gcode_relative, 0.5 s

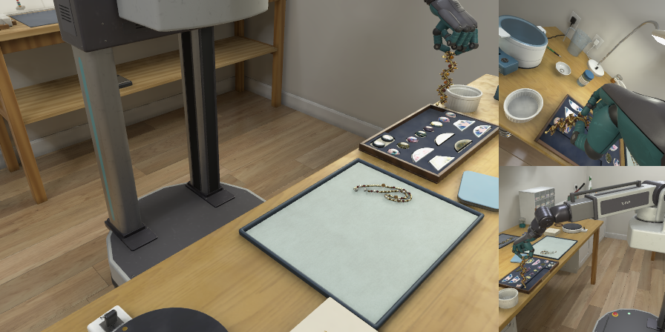R 553 409 914, -3 0 -100, 100 1 -3, 0, tips 18 34 104, 18 61 104, 7 33 70, -8 29 64, -17 31 57. Base. Camera 973 -639 1234, -62 57 -53, 67 74 0

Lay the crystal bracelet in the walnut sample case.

G91 G1 X0.2 Y-36.6 Z-32.5
